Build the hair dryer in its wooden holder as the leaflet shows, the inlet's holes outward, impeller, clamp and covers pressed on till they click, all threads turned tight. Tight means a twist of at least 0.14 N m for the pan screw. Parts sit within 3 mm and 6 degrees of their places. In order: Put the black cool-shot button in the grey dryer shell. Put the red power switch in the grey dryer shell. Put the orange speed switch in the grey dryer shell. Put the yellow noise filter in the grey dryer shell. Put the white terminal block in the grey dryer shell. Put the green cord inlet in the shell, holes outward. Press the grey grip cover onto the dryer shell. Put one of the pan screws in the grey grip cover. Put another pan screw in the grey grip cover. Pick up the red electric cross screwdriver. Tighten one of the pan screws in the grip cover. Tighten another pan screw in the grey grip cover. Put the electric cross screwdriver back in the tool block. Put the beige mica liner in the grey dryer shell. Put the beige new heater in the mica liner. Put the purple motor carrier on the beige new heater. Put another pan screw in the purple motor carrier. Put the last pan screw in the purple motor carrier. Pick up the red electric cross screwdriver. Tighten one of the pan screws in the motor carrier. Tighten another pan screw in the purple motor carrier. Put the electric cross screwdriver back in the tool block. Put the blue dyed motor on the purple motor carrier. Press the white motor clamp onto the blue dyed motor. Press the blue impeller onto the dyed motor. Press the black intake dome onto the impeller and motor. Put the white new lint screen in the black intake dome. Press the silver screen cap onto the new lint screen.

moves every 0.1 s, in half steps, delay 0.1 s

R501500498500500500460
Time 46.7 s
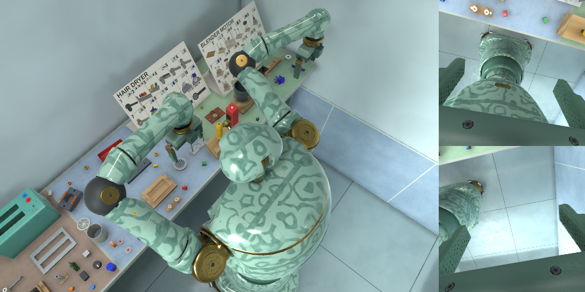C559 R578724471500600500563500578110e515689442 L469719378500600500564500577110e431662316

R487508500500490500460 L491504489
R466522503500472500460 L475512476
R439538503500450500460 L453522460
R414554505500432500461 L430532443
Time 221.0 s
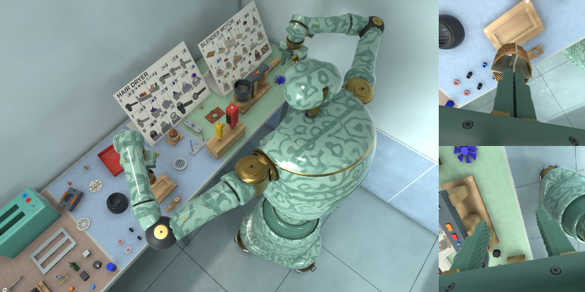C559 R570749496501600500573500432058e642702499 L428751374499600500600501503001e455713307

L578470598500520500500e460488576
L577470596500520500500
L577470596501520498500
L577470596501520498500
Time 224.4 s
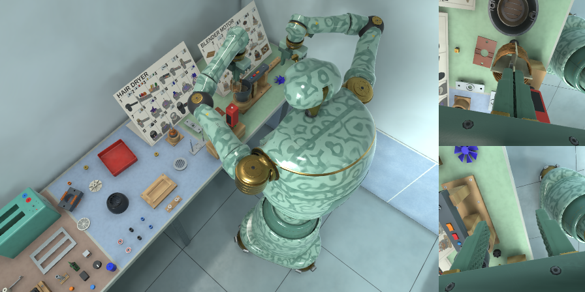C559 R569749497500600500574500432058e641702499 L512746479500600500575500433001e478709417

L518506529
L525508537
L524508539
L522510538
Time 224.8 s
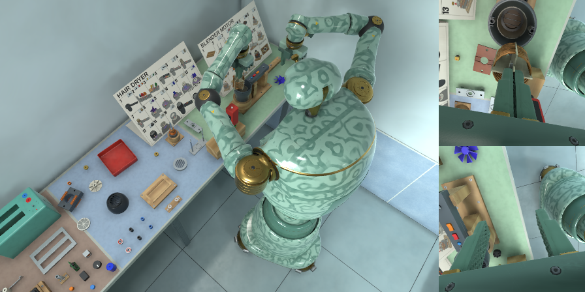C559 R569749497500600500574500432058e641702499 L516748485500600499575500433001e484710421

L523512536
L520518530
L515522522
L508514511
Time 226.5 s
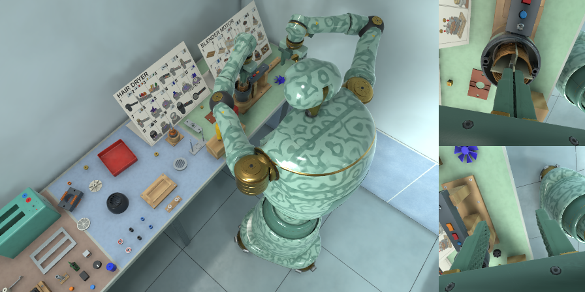C559 R569749497500600500574500432058e641702499 L521766493501600500575500433001e496720425

L501500498
hold
L499502497
L501514498
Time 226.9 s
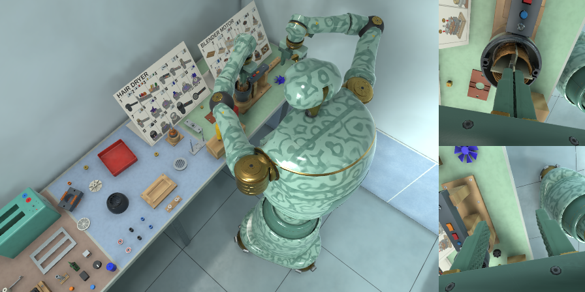C559 R569749497500600500574500432058e641702499 L521766493501600500575500433001e496720425

L500530500
L500542500
L501546498
L501546498
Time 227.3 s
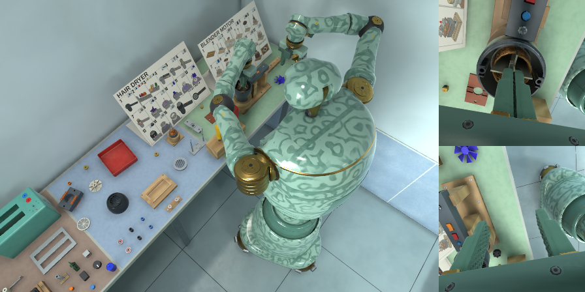C559 R569749497500600500574500432058e641702499 L521773493500600500575500434001e497724425

L498544499
L500534500
L501522498
L501510498
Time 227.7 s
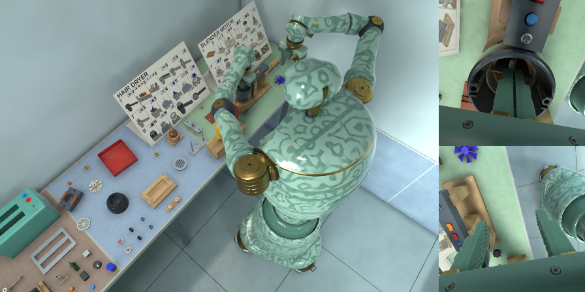C559 R569749497500600500574500432058e641702499 L521782493501600500575500434001e497729424

hold
hold
R509510521500506500486 L501502498500500500517
R521522544500512500500 L501500498
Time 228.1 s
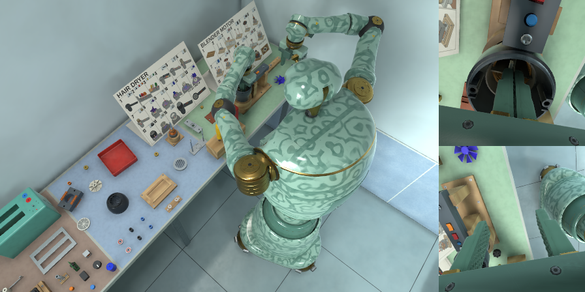C559 R570749497500600500573500432055e641702499 L521782493500600500575500434001e498729424

R534538570500520500500 L500498500
R542548588500526500500 L500492500
R545552599500528500500 L501472498
R548554603502530501500 L499446497
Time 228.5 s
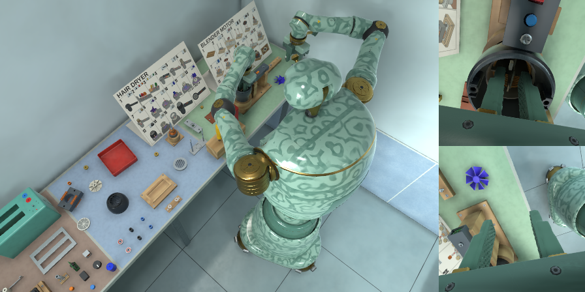C559 R577758513500600499561499421044e647706498 L521781493500600500575500433018e497729424

R548554603502530501500 L497420496
R548556603503528499500 L494404490
R543566595503526499500 L479400468
R538576583503524499500 L462406442
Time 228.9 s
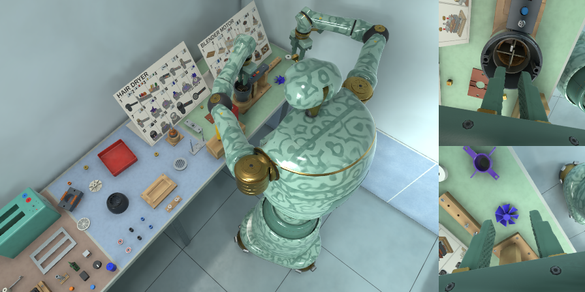C559 R587771535500600499543499410044e649711497 L520763492500600501575500433018e495721425

R528584561502518501500 L443430418
R517586539502512501500 L432456400
R507578520 L427474393
R502562508 L426480390
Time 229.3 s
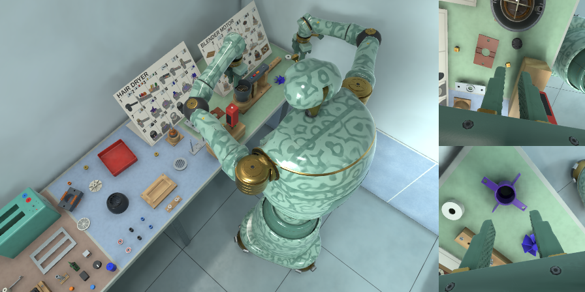C559 R593789547500600499532499405044e645717499 L507750474500600502575501433018e474713414

R500534500 L426480390e411488404
L427480388e424490402
L426480390e432490396
R500498500 L426480390
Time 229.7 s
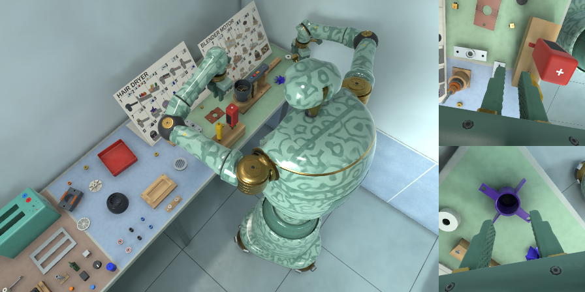C559 R593795547500600499532499405044e643720499 L491746451500600502575501433018e455711394

L426480390
L428480391
L429482394
L431486397498500499500
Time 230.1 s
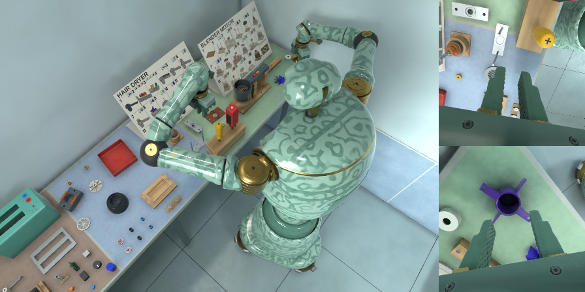C559 R593795548500600500532500405044e643720499 L475742428500600502575501433018e444708369

L435502404
L443520413
L461538439
L479546468
